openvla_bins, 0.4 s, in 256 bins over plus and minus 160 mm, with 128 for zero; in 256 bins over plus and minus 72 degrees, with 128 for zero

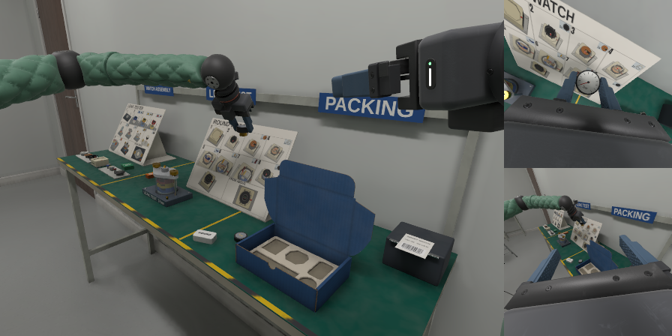R 148 -93 293, -19 -21 96, 97 -20 15, 110. L -28 -128 900, 29 58 76, 88 15 -45, 41. Base. Camera 438, 1 -95 -31

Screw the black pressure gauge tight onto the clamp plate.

128 128 128 128 128 128 255 48 144 144 128 139 132 71 128 128 128
